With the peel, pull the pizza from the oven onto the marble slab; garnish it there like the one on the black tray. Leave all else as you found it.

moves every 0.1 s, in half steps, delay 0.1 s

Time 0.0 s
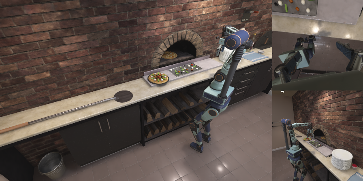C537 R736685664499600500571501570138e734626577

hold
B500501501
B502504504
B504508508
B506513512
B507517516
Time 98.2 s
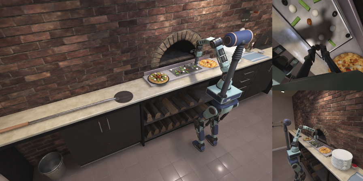C537 R693733704500600500494500600020e694637623

R591502565500476500500e525522562
R588500564500476500500e529524561
R591500565502476500500e533526563
R593502565502476500500e537530564
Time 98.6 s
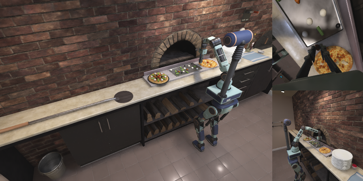C537 R713733718500600499476501597020e700643637

R590502563500476500500e542534565
R591500565500476500500e548540566
R591502567502476502500e554546565
R591506565502478502500
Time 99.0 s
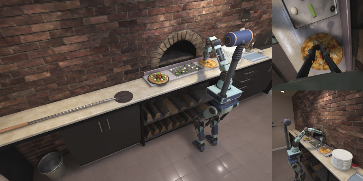C537 R733733732500600499459501591020e711652652

R583522559502480500500
R573542550502482500500
R546552534502490500500
R520548516
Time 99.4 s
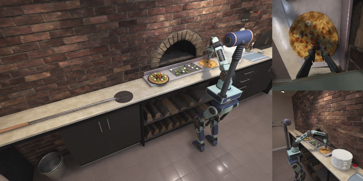C537 R751739744500600499446501584020e723664663

R503528504
R500512500502500500507
hold
R498502500
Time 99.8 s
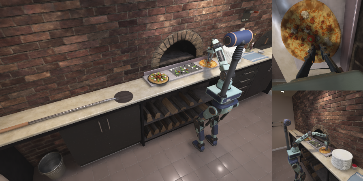C537 R752745745500600500445500584025e723665663

hold
hold
hold
R498482498
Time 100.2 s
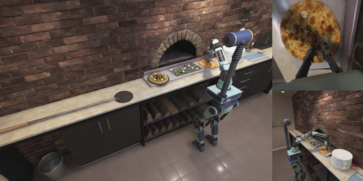C537 R752745745500600500445500584027e723665663

R493464495500500500509
R473450485500506500500
R447448472500512500500e461462469
R427462460500516498500e443456459
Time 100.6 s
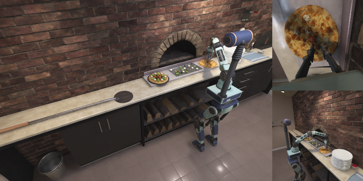C537 R748737743500600500448500586036e719659659

R413482452500518498500e439454451
R408494451498518500500e443458448
R410498451498520500500e447466452
R410500451498520500500e451470449
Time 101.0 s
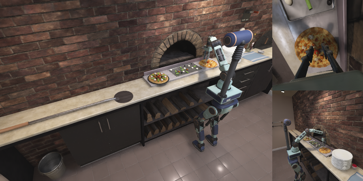C537 R729733733500600500460500592036e706650647

R410500451500520500500
R408500451500522500500
R410500451498522500500
R410498451498520500500
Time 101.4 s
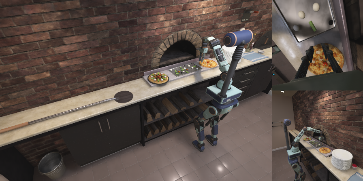C537 R709733723500600501476499597036e697644636

R408500451500520500500e462488453
R408500451500522500500e462492455
R408500451498520500500e467494458
R410498451498520500500
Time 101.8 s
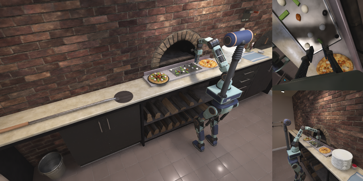C537 R689733712500600500492500600036e689641625

R410500451500520500500
R410510451500518500500
R420518457500514500500
R443528471498512500500
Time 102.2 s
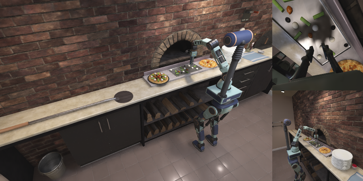C537 R669734702500600501506499600036e684641617

R470534484498508500500e476512495
R489524494e485508497
R498508498500502502500
hold
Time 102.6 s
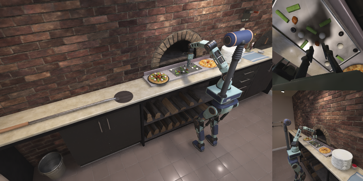C537 R663740698501600500511500599036e680642617

R500498500
R498500500
R498508500500504500500
R496516501500510500500
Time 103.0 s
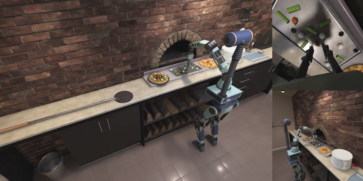C537 R663740698500600500512500599036e680642617

R494524501500516500500
R494528501500518500500
R498528500500512500500
R500524498
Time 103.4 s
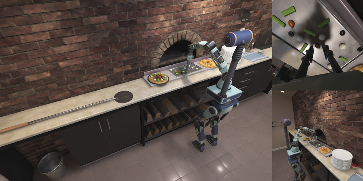C537 R662745699500600500523500597036e678645618

R500516500
hold
R500502500
R500500500500500500482
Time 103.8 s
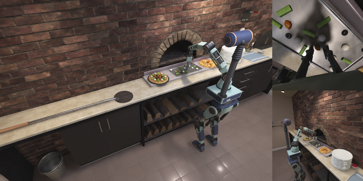C537 R662748699500600500523500597036e677645619

hold
hold
hold
hold
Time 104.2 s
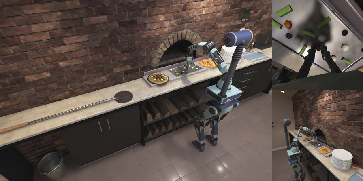C537 R662748699500600500523500597019e677645619

hold
hold
hold
R502482502500502500500
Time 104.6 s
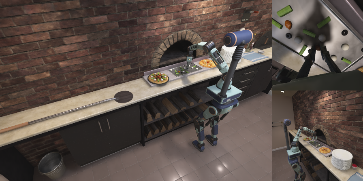C537 R662748699500600500523500597019e677645619

R509460502500504500500
R529438511502510500500e518484490
R553434518500520500500e522484496
R577452527500526500500e526486509
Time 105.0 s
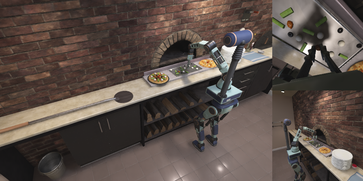C537 R666738700500600500529500596019e681642617

R597478533500528500500e525492522
R605492536500530500500e522500528
R605498536500532500500
R605500536500534498500
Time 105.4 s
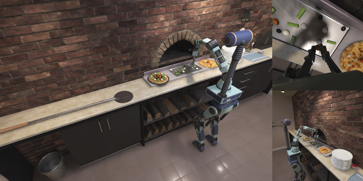C537 R687733707499600500550500587019e687641623

R605500536500534498500
R607500535500534500500e519514545
R607502535500534500500
R605502536500532498500
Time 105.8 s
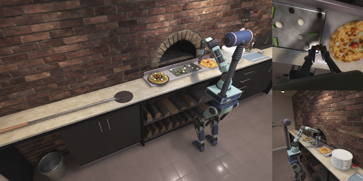C537 R711733714499600500570501571019e692644633

R606500538502532498500
R605500536502530500500e533524552
R605506536502530500500e536530556
R599524533500528500500e538536558
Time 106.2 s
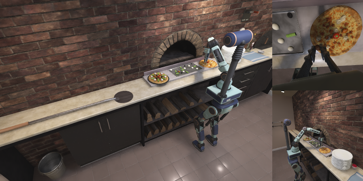C537 R734733722500600500585500552019e699650645

R586540530500524500500
R555550519502514498500
R526548507502506498500
R506530501
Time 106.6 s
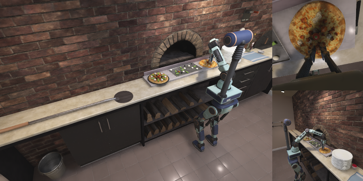C537 R750742727500600499592500539019e705656654

R500512500502500500508
hold
hold
hold
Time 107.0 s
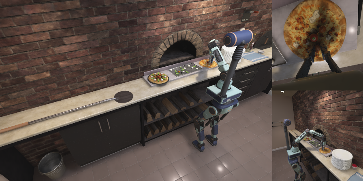C537 R750745727500600500592500539027e705657654

hold
hold
R498482500
R491462498500500500503
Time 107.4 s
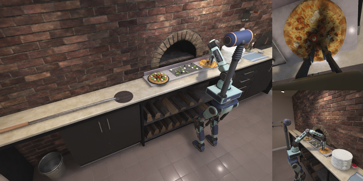C537 R750744727500600500592500539027e705656653

R467450488
R441450479e468474462
R419464472e456474454
R406484468e453476450
